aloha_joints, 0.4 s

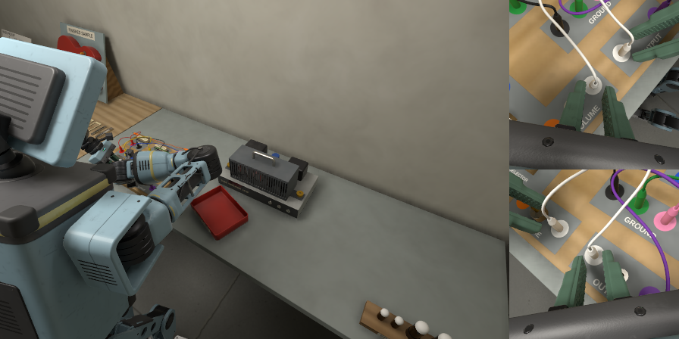R joints 102 14 -104 115 36 -72 85, 443 60 61, 54 31 -78, 49 -87 -1, 21. L joints 100 52 -92 110 93 -53 -26, 477 146 76, 11 -52 -85, -98 -19 -1, 21. Torso joints 455. Base. Camera -203 -602 864, 70 16 -70, 22 -98 -1
[1.739, 0.913, -1.603, 1.916, 1.627, -0.922, -0.460, 0.19, 1.778, 0.245, -1.808, 2.011, 0.630, -1.250, 1.475, 0.19, 0.455, 0.000, 0.000, 0.000]

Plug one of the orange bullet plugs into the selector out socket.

[1.865, 0.937, -1.555, 1.929, 1.791, -1.041, -0.284, 0.52, 1.831, 0.280, -1.759, 2.123, 0.696, -1.324, 1.491, 0.19, 0.456, 0.000, 0.000, 0.000]
